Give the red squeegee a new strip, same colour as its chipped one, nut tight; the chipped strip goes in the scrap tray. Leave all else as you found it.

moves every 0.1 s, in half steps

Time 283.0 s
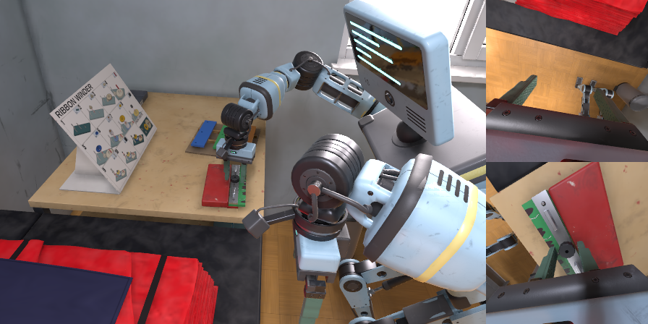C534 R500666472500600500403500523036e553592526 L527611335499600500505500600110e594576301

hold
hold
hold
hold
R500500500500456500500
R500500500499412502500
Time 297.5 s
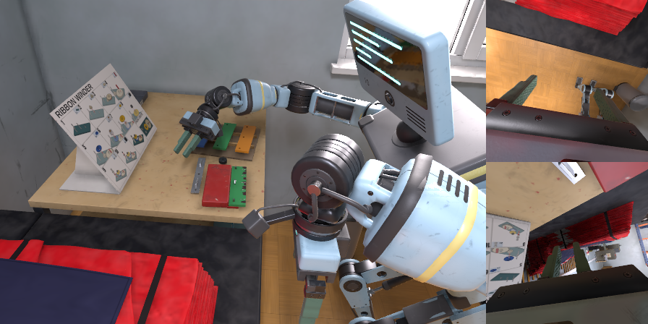C534 R459639467452548427583499444024e555622540 L527611335499600500505500600110e594576301

R517428453439524491500
R522432457441522487500e517498523
R525438458440524483500
R529444461442524479500
R529458466450520478500
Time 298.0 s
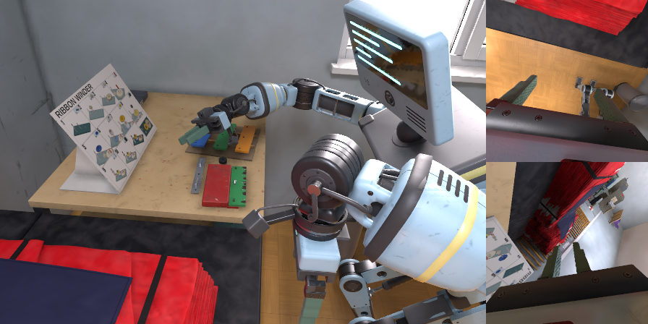C534 R465622455438513423566456439024e559618546 L527611335499600500505500600110e594576301

R526470473457516476500
R525478477458516475500e510408489
R528486476456520469500e507416479
R530498477456524463500
R531512477458526457500e500450475
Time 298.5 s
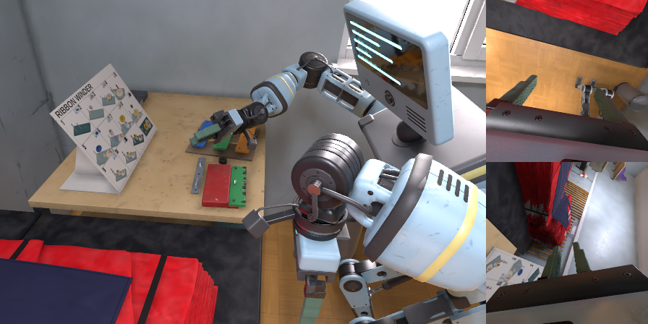C534 R473616448426502432539419456024e562595542 L527611335499600500505500600110e594575301

R535528480461526454500e496478482
R538544484466528452500e491500488
R541556487471530449500e489498483
R547572493476534447500e485506482
R552580502481536446500e485506482
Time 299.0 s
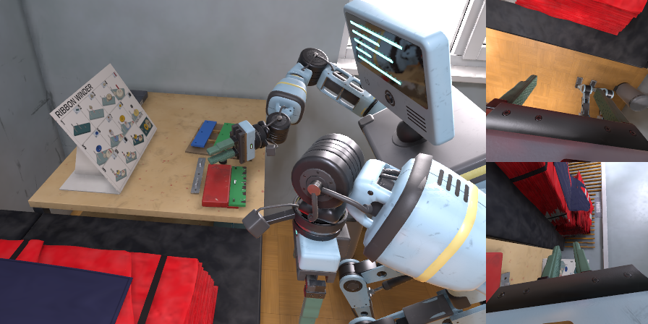C534 R484629444414520452489403480024e559593538 L527611335499600500505500600110e594575301

R560590511488536445500
R567592520495538447500
R577594529504542448500
R582590538509542450500e487486466
R580576539513536458500e489484464
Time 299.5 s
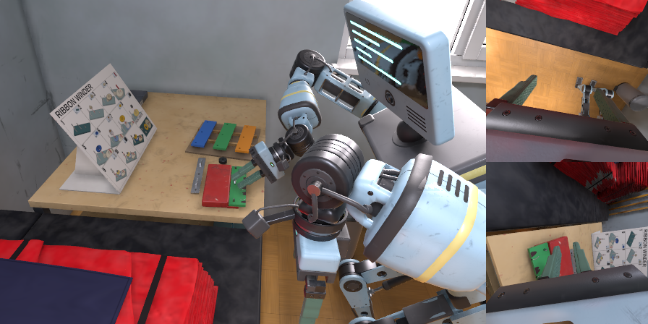C534 R503653450421559483440420496024e556592531 L527611335499600500505500600110e594575301

R568558537513528469500
R548538528512520479500
R528522516507512487500
R511510506
R502502501501502498500
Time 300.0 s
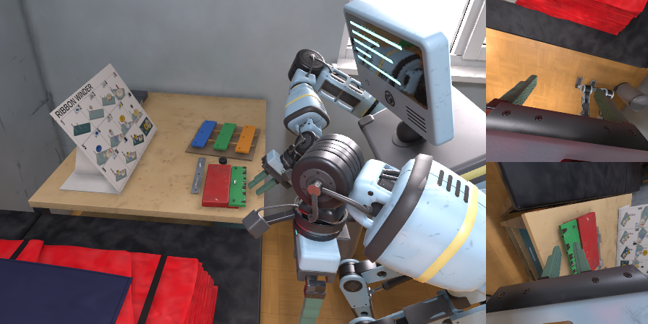C534 R514662456432573500427432501024e554591527 L527611335499600500505500600110e594575301

R500500500
hold
hold
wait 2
R492510499
R484522498
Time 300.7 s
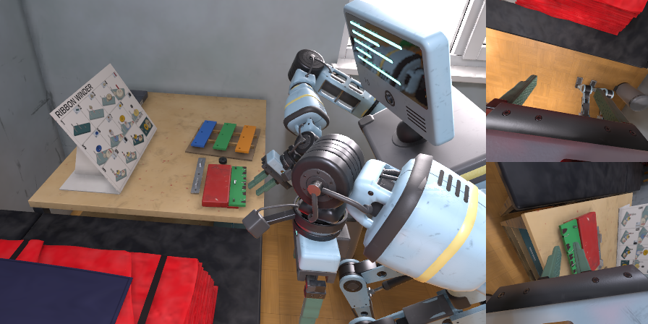C534 R514663456432573500427432501024e554592527 L527611335499600500505500600110e594575301

R475534498
R472536496
R473526499
R477514500501500503500e495506496
R485502501502500513500e495502490
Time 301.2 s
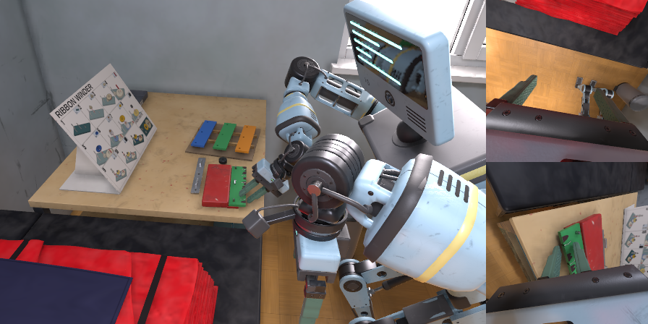C534 R508670456431573500427431501024e551596525 L527611335499600500505500600110e594576301

R487500502501500526500e493508491
R491498501501500534500
R494496500499500538500
R496496501500500540500
R497496501500500540500
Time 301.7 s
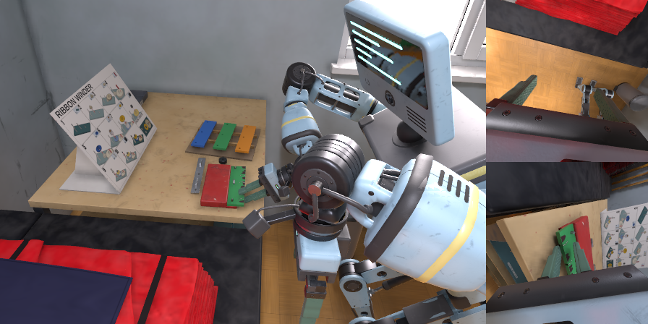C534 R506669456413550501450413500024e548601521 L527611335499600500505500600110e594576301

R500494500501500539500
R498494499501500539500e484526467
R492496499501500534500
R487498500499500527500e491532484
R491504501501500515500e496536501
